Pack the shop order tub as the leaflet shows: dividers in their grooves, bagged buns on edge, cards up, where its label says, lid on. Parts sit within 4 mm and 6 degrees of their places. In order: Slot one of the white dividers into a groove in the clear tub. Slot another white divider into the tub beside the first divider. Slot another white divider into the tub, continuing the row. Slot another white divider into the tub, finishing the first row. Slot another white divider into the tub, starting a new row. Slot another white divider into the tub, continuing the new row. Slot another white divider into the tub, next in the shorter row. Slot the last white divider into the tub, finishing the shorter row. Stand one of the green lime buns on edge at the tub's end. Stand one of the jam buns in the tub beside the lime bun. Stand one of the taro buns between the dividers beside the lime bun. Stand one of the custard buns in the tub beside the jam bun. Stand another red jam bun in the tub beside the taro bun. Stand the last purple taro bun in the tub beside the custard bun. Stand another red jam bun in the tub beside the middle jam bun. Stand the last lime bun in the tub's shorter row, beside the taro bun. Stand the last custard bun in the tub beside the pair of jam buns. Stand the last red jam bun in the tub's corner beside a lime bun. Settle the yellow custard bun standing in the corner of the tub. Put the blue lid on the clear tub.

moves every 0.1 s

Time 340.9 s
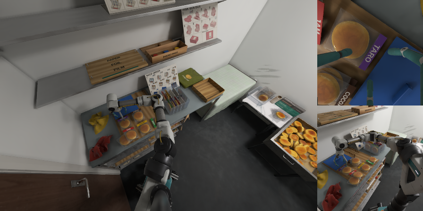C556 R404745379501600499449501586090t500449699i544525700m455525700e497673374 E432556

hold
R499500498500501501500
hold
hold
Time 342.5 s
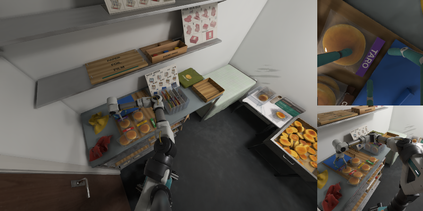C556 R403750379499600503450496587090t500449699i544525700m455525700e496676374 E432556

R502509497494501497500
R501507497491500495500
R501506497489500493500
R501506496488500493500
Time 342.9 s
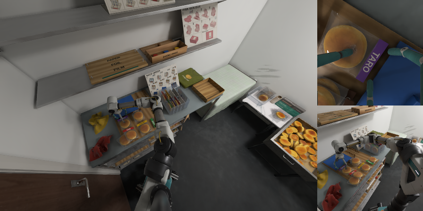C556 R403754378504600494451507587088t500450699i544525700m455525700e492677373 E432556

R501506496488500493500t500497501
hold
R502502497496499498500
Rt500495500
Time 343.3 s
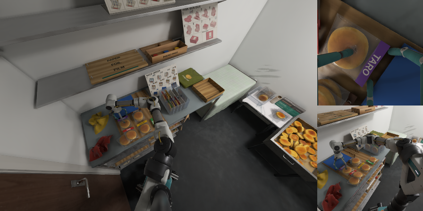C556 R404756377510598484452519585088t500451700i544525700m455525700e488678372 E432556

hold
R501500497500500500500t500495500
Rt500495500
hold
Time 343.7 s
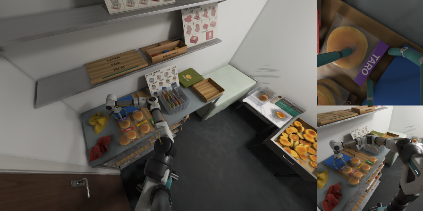C556 R404756377510598483451520585089t500449699i544525700m455525700e488678372 E432556

R502500496498501498500t500505500i495497500m505498500
R504499493493502496500t500512500i490495500m510495500
R503497493488502493500t500512500i490494500m510494500
R502495496484502491500t500512501i489494500m510494500
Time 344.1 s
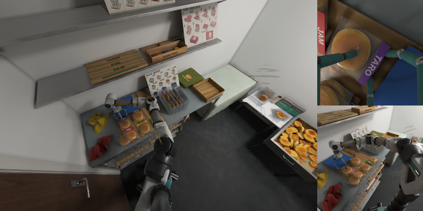C556 R405755375515595474454530584068t500461699i535520700m465521700e485678371 E432556

R499494500482501489500t500512501i489494500m510494500
R497495503480500489500t500512500i489494500m511494500
R496496504482500490500t500513500i489493500m511494500
R497498504487500493500t500513500i489493500m511493500
